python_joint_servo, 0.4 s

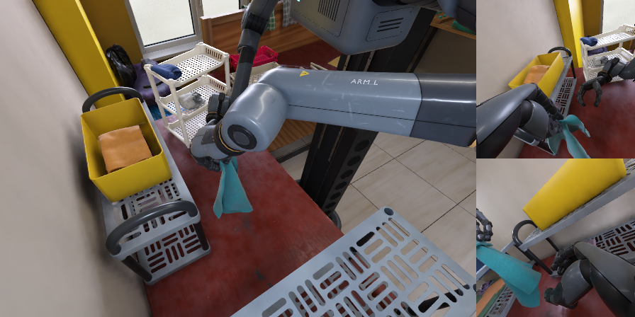R joints 9 37 -65 85 6 17 102, 417 28 183, -18 94 -29, 98 16 -9, 36, tips 17 21 123, 26 73 125, 6 73 124, -15 73 121. L joints 15 85 -37 134 80 -40 14, 432 187 351, -21 -19 -96, -77 64 5, 0, tips 14 -36 124, 24 -51 125, 6 -53 125, -13 -48 121. Torso joints 870. Base. Camera 500 534 743, -19 -63 -75, -94 33 -3
right.servo_j([0.156, 0.637, -1.136, 1.490, 0.106, 0.294, 1.782])
right.gripper.move(0.036)
right.move_thumb(0.017, 0.021, 0.123)
right.move_index(0.026, 0.073, 0.125)
right.move_middle(0.006, 0.073, 0.124)
right.move_ring(-0.015, 0.073, 0.121)
left.servo_j([0.262, 1.486, -0.638, 2.331, 1.390, -0.704, 0.238])
left.gripper.move(0.000)
left.move_thumb(0.014, -0.036, 0.124)
left.move_index(0.024, -0.051, 0.125)
left.move_middle(0.006, -0.053, 0.125)
left.move_ring(-0.013, -0.048, 0.121)
torso.move(0.870)
base.move(0.000, 0.000, 0.000)

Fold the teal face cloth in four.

right.servo_j([0.151, 0.623, -1.123, 1.467, 0.113, 0.296, 1.774])
right.move_thumb(0.017, 0.020, 0.123)
left.servo_j([0.164, 1.421, -0.653, 2.406, 0.868, -0.779, 0.794])
left.move_thumb(0.019, -0.058, 0.116)
left.move_index(0.023, -0.038, 0.120)
left.move_middle(0.006, -0.047, 0.122)
left.move_ring(-0.013, -0.047, 0.121)
